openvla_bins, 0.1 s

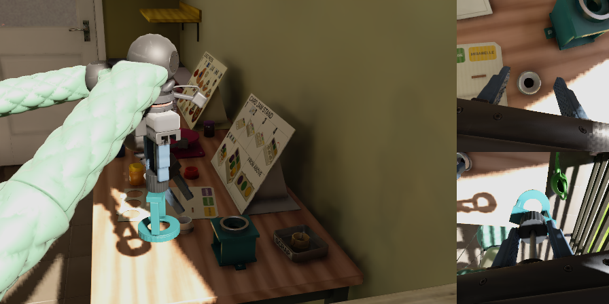R -135 33 876, -2 93 37, 54 32 -78, 42. L -114 128 1181, 52 83 20, -21 36 -91, 67. Camera 637, 3 -93 -37

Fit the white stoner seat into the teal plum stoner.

128 128 128 128 128 128 74 128 138 131 128 130 129 135
